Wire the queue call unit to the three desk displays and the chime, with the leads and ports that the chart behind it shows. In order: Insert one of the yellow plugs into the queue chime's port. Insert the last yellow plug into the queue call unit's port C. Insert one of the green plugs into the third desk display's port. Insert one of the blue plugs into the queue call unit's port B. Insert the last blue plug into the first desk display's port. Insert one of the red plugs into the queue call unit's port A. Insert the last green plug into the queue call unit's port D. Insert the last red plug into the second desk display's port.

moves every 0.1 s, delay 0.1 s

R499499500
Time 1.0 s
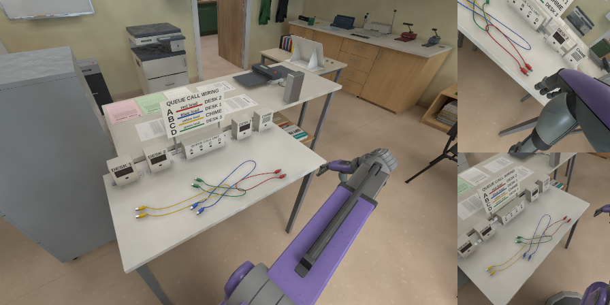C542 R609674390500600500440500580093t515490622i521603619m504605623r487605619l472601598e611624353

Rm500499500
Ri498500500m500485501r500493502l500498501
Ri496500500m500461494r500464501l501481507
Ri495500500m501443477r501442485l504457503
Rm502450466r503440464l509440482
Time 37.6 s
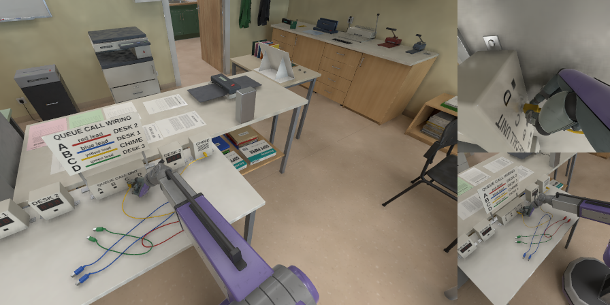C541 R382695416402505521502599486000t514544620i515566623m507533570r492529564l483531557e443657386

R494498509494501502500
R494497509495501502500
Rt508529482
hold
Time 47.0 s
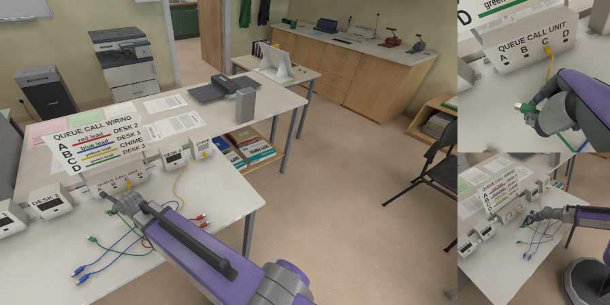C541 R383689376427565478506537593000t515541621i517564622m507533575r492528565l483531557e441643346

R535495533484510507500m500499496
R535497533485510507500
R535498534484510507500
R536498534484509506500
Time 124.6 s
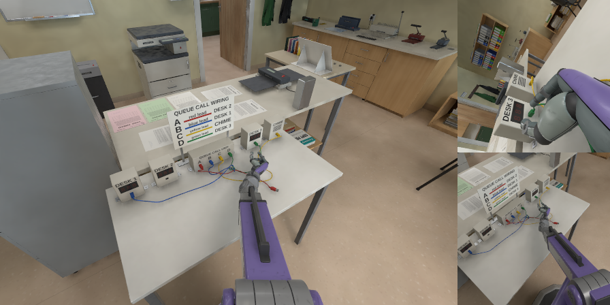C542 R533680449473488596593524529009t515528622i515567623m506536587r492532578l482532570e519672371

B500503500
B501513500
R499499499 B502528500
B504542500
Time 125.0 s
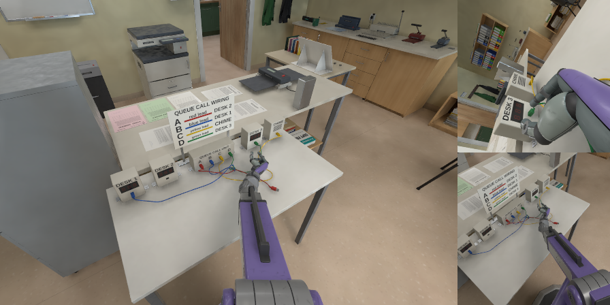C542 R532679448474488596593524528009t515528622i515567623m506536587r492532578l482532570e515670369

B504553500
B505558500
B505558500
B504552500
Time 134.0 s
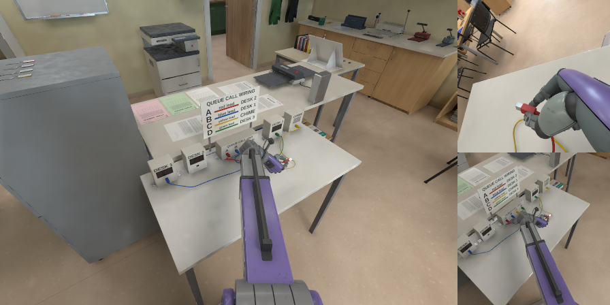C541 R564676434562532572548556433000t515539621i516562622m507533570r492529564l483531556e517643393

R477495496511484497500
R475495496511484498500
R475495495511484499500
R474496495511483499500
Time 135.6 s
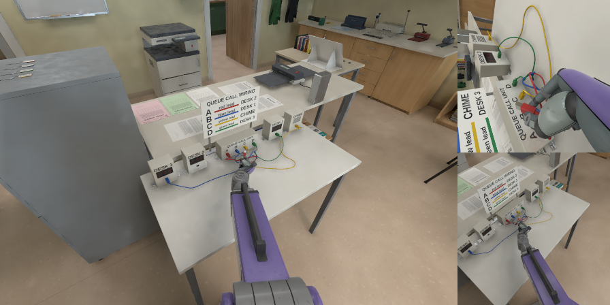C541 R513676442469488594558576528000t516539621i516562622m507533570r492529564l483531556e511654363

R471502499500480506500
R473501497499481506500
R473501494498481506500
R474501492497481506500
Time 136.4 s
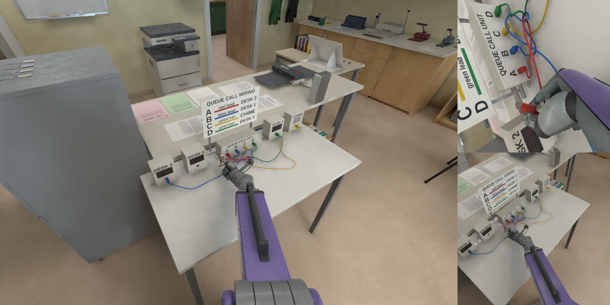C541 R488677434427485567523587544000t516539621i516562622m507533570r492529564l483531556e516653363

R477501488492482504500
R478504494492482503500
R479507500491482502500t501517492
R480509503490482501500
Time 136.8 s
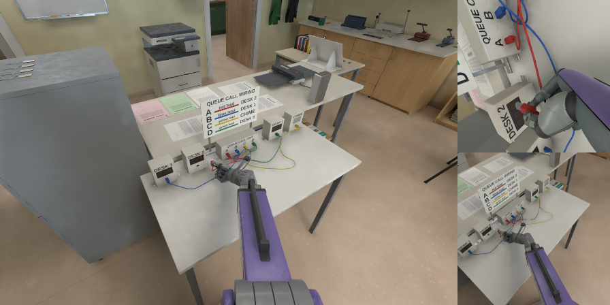C541 R478679430413488548508593537000t516539621i516562622m507533570r492529564l483531556e517652369

R482510505489483501500
R483512505488484500500
R485513506488484499500
R487515506487485499500
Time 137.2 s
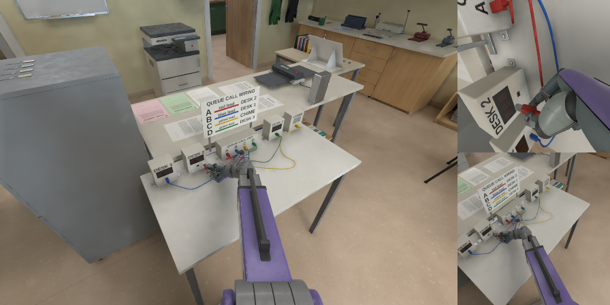C541 R470685432404494527500598521000t514540621i516562622m507533570r492529564l483531556e517654384

R490517506487486499500
R492517506487487498500
R496511504492492498500
R499504502497497499500
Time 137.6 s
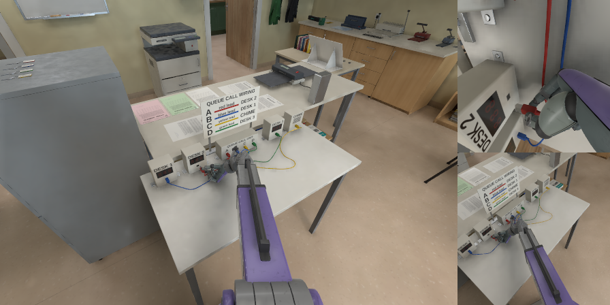C541 R466691434401500511500600504000t513540621i516562622m507533570r492529564l483531556e516657399

R500500499
hold
R500499500
R498501503497502501500
R495503505494503502500
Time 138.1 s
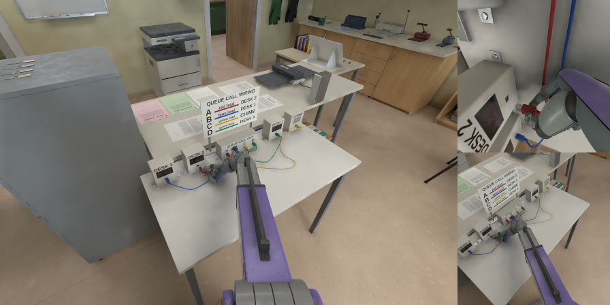C541 R466692434401500511500600504000t513540621i516562622m507533570r492529564l483531556e516657400

R494504506493504503500
R495504507493504502500
R496502506495503501500
R497500505
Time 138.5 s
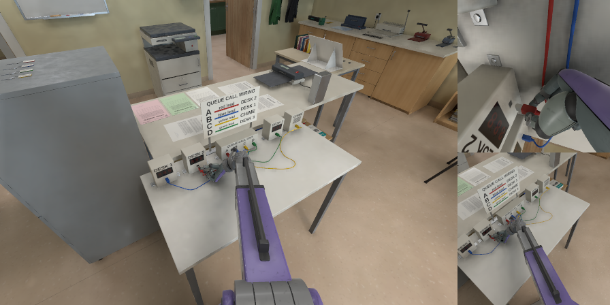C541 R464694437401498517497600493000t513540621i516562622m507533570r492529564l483531556e514659403

R498499504
R498499504
R497499503
R497499503
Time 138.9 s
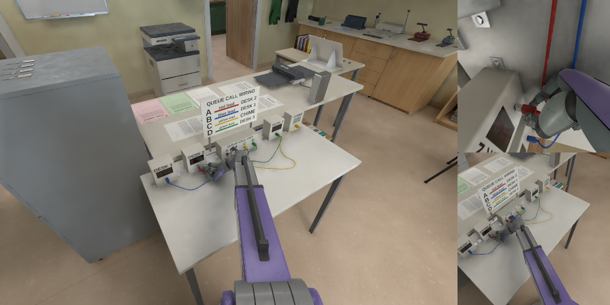C541 R463694439402498517497600493000t513540621i516562622m507533570r492529564l483531556e513659404

hold
hold
hold
R498499502498500501500t506525487i505472489m500500501l501500501
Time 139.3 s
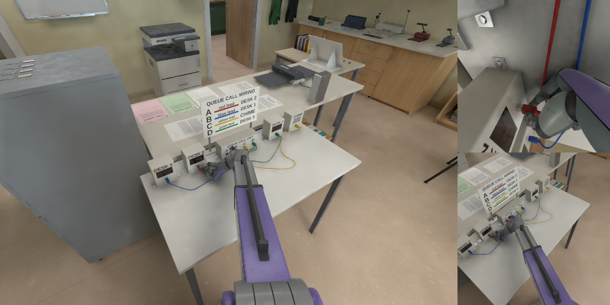C541 R462694439402498517497600493000t513540621i516562622m507533570r492529564l483531556e513659405

R497499505496500501500t507530483i507466486
R496499506494499501500i507466485
R495499506494499502500
R494499507494499502500t508530483i507465484m500500499
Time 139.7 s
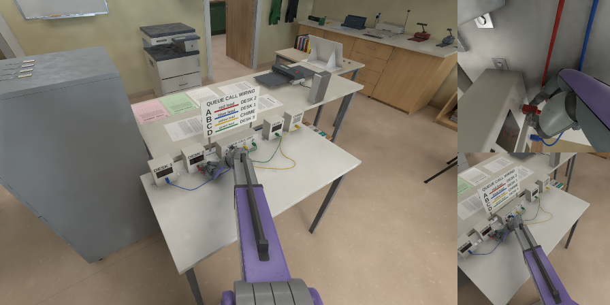C541 R462694441401498516495599485000t511542620i516563622m507533571r492529564l483531556e512660409

R494499507494500502500
R493499508494500501500
R493498507494499501500
hold
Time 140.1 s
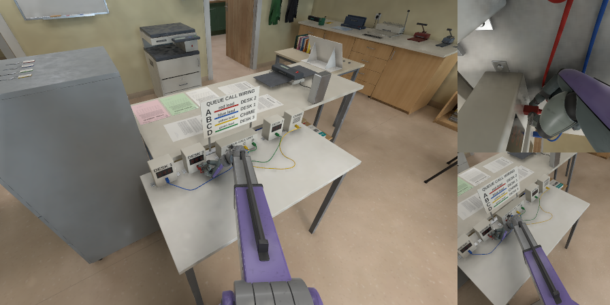C541 R461694443401498516494597476000t509543619i516563622m507533570r492529564l483531556e512660414

hold
hold
R497499502
R499499499500500500500
R500499498
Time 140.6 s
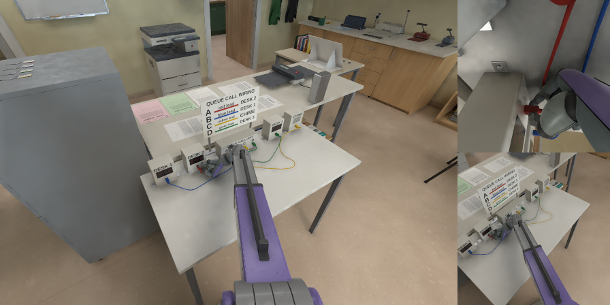C541 R461694443401498515494597475000t509543619i516563622m507533570r492529564l483531556e512660414

R500499498
hold
R500498499
hold
hold
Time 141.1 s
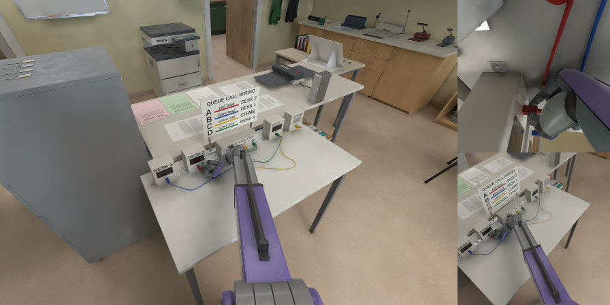C541 R461694442401499515495597475000t510542620i516563622m507533570r492529564l483531556e513660413

R500499498t509525486i506467487m500500501r499500500l500500502
R501500498t507511495i503481495m500501507r499500503l501500506
R501500498t505493501i500498500m500502512r499502510l500500508
Rt504487502i499505501m500503513r500501508l500500508
Rt504487502i498506501
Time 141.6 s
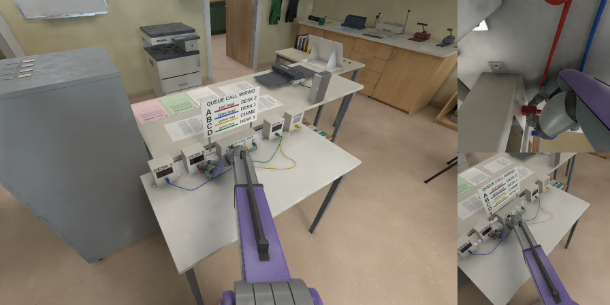C541 R462694441401498515494597475000t513538621i517562622m507534579r492529571l483531562e513660413

Ri498505500m500502506r500501503l500500502
Rt500497500r500501503l500500502
Rl500501502
R507497498r499501503l499501505
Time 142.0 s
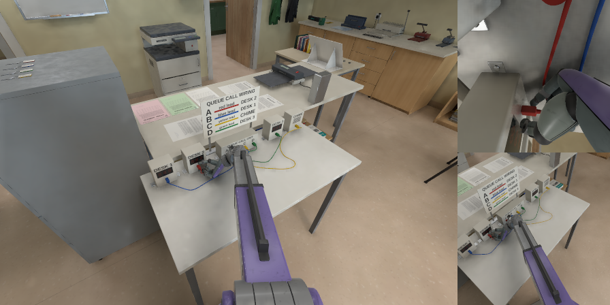C541 R462694441401498515494597475010t515528622i515568623m507536586r492530576l483531566e513660413

R520493495
R531483491
R534471488i500499500
R531462486
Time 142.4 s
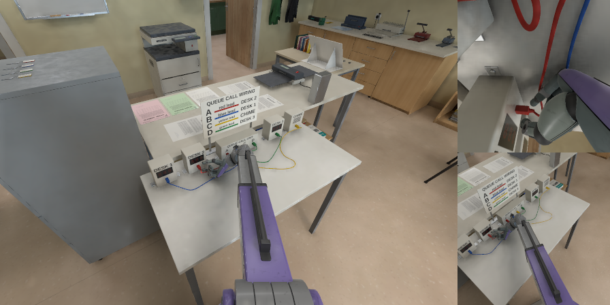C541 R471689439401498515494597475010t515528622i515568623m507536587r491531579l482532570e522654410

R527459486
R521462488i500499500
R516467490
R509478493
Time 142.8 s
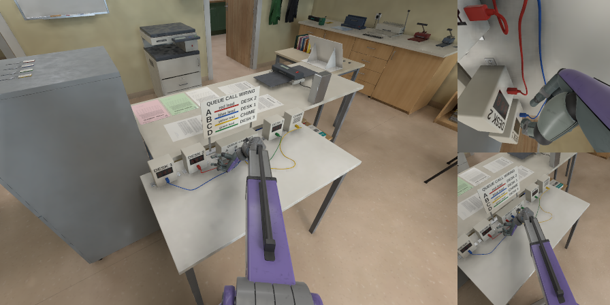C541 R481673434401499515495597475009t515528622i515567623m507536587r491531579l482532570e530641404

R503490496
R501497499
hold
hold
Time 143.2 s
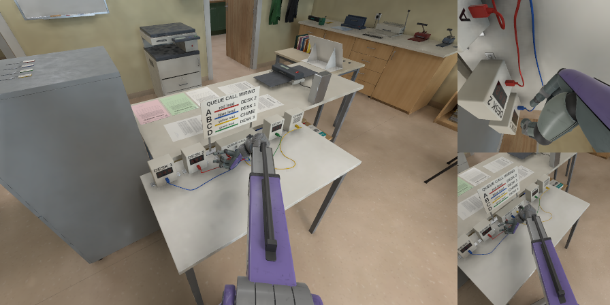C541 R483669432401498515495597475009t515528622i515567623m507536587r491531579l482532570e531639403

hold
hold
hold
hold
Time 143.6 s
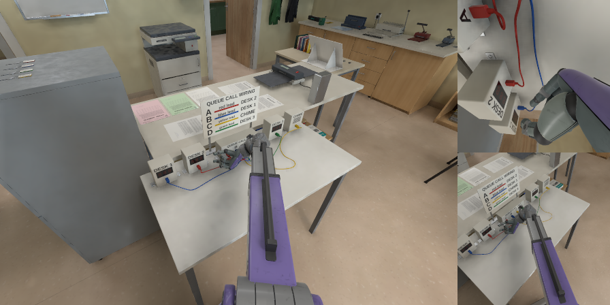C541 R483669432401498515494597475009t515528622i515567623m507536587r491531579l482532570e531639404

hold
hold
hold
hold
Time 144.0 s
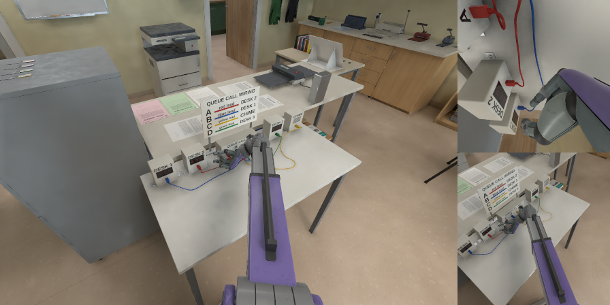C541 R483669432401498515494597475009t515528622i515567623m507536587r491531579l482532570e531639403

done
